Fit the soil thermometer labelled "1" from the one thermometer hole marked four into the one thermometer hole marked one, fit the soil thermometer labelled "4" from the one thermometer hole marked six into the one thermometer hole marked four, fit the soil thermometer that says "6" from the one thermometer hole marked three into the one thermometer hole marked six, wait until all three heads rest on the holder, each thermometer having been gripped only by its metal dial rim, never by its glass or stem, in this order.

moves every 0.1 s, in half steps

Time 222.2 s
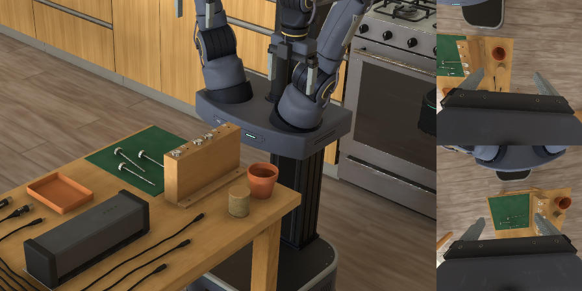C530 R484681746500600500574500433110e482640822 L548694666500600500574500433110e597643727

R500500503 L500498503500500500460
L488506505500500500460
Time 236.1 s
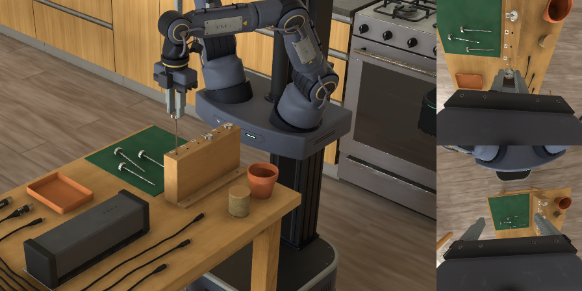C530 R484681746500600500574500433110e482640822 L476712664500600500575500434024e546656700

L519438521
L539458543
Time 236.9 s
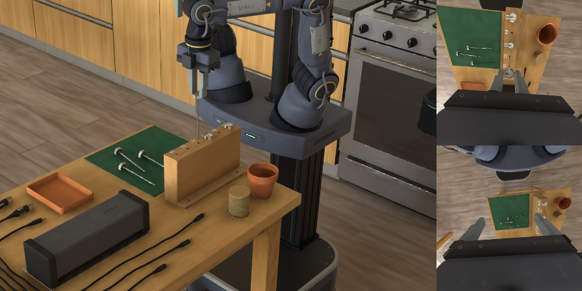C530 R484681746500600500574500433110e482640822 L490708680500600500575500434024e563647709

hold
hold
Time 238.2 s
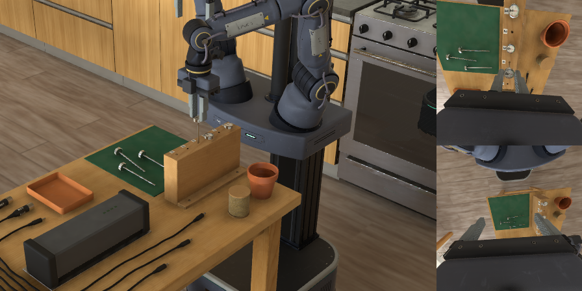C530 R484681746500600500574500433110e482640822 L490726680500600500575500434024e561648706

L500568503
L501560501
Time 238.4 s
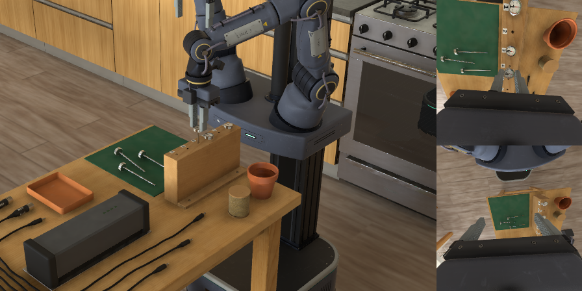C530 R484681746500600500574500433110e482640822 L490734680500600500575500434024e560649705

L501546501
L501532501
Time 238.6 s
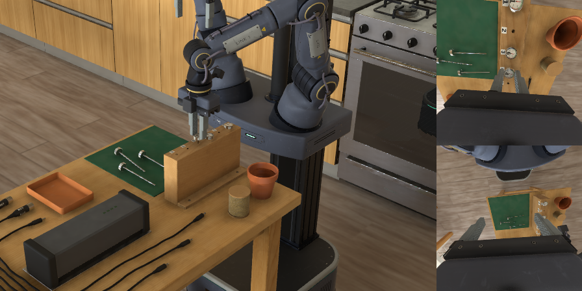C530 R484681746500600500574500433110e482640822 L490739680500600500575500434024e558650704

L500518503
L500508503
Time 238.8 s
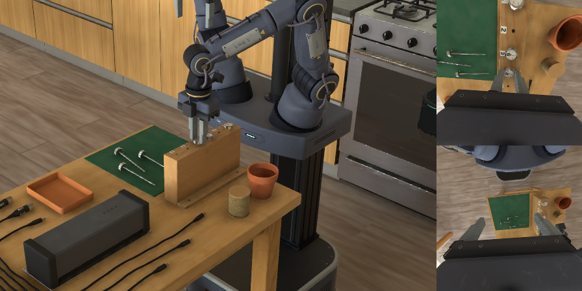C530 R484681746500600500574500433110e482640822 L490742680500600500575500434024e558651703

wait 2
L500500503500500500514
hold
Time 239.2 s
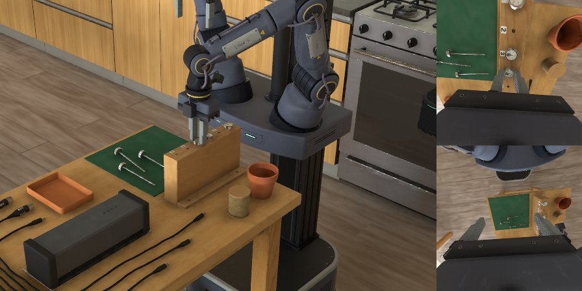C530 R484681746500600500574500433110e482640822 L490742680500600500575500434024e558651703

hold
hold
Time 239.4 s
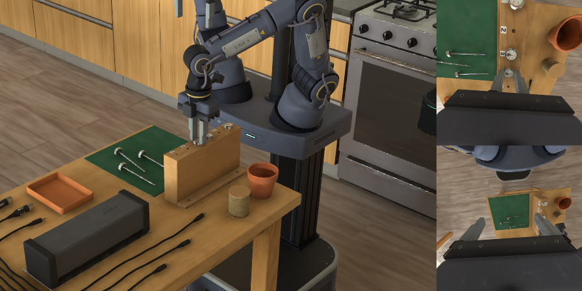C530 R484681746500600500574500433110e482640822 L490742680500600500575500434030e557651703

hold
L501498501
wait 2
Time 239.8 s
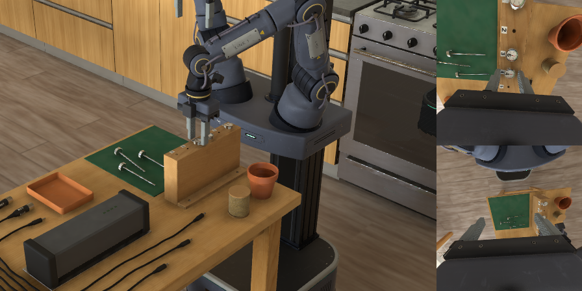C530 R484681746500600500574500433110e482640822 L490742680500600500575500434038e557651703

L501478501
L505458506
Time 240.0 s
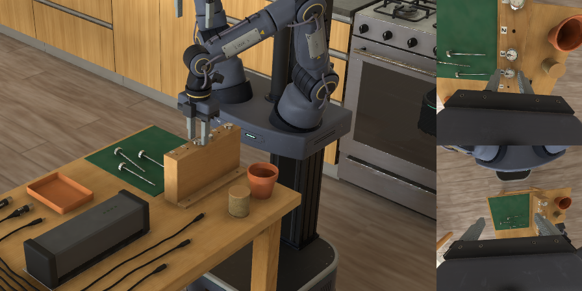C530 R484681746500600500574500433110e482640822 L490742680500600500575500434038e558650704

L518456524
L533474540
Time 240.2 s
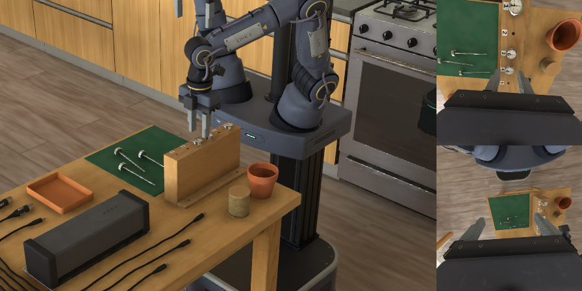C530 R484681746500600500574500433110e482640822 L491737680500600500575500434038e561649706

L535496539
L527512530
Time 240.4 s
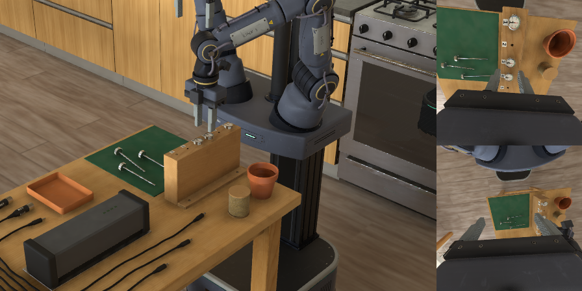C530 R484681746500600500574500433110e482640822 L495735686500600500575500434038e565647708

L515514516
hold
